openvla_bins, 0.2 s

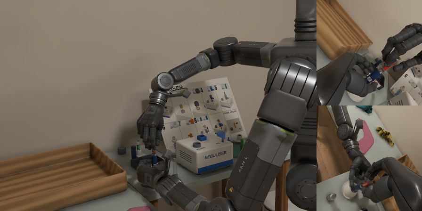R -13 136 1337, 3 97 25, -45 24 -86, 26, tips 15 26 124, 23 67 125, 6 67 125, -10 40 66, -22 39 60. L -15 206 1349, 24 -15 96, 97 1 -24, 27, tips 15 -26 125, 24 -68 126, 7 -68 126, -10 -40 66, -21 -39 60. Base. Camera 600, -5 -97 -25

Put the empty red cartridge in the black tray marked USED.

128 128 128 128 128 128 70 128 128 128 128 128 128 128 128 128 128 128 128 128 128 128 127 123 128 128 128 128 58 128 124 128 128 132 128 128 130 128 128 128 128 128 128 128 128 128 128
